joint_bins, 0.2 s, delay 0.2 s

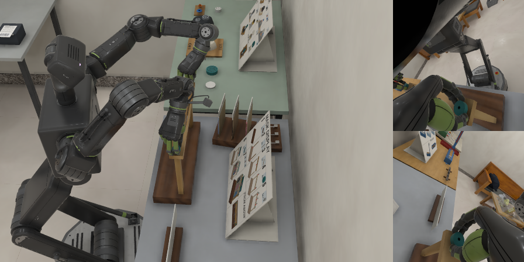R joints 142 3 -137 97 143 -95 173, 380 -123 294, 0 -1 -100, -49 -87 1, 20, tips 14 28 124, 24 62 125, 6 66 126, -10 43 56, -22 42 51. L joints 108 40 -101 70 137 -111 -112, 459 241 295, 1 -1 -100, 86 52 1, 22, tips 15 -28 124, 24 -64 125, 6 -65 125, -10 -43 56, -22 -42 51. Torso joints 390. Base. Camera 349 -1261 1508, 6 71 -71, 99 -12 -4

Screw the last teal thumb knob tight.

128 128 128 128 128 128 128 89 129 124 128 128 134 128 128 133 128 128 128 129 128 128 129 127 127 128 126 129 127 128 91 128 133 128 128 123 128 128 123 128 128 129 129 128 128 129 128 128 128 128
